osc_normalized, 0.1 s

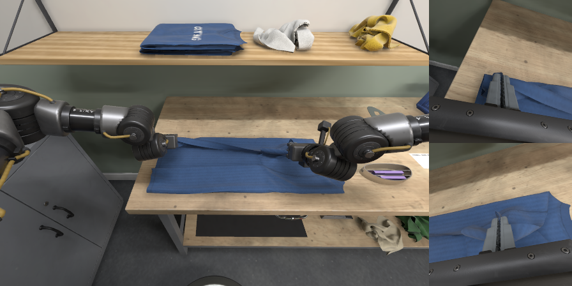R 560 -285 244, 82 -1 -57, -1 -100 0, 4. L 630 188 211, 79 3 -61, 3 -100 0, 4. Base. Head 0 46. Camera 131 0 699, 70 0 -72, 0 -100 0

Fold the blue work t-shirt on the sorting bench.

[-0.062, 0.001, -0.077, 0.003, 0.029, 0.004, 1.00, -0.025, 0.000, -0.031, 0.000, 0.015, -0.017, 1.00, 0.000, 0.000, 0.000, 0.000, 0.000]
